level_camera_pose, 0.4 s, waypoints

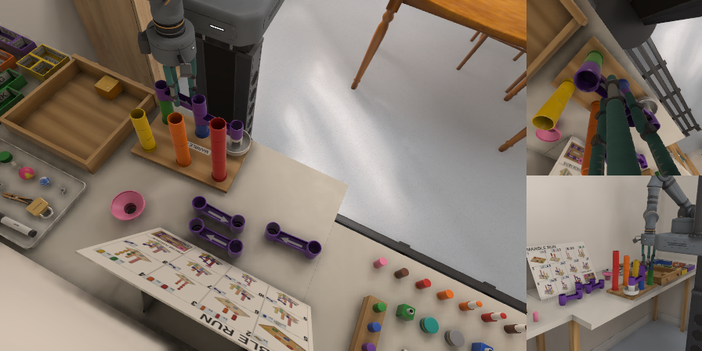R -151 647 597, 0 100 0, 38 0 93, 38. Base. Camera 791, 9 87 49, 99 -11 0
R462662399500600500538500593038 B500500500

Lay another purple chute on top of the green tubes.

R462662399501600499538500593056
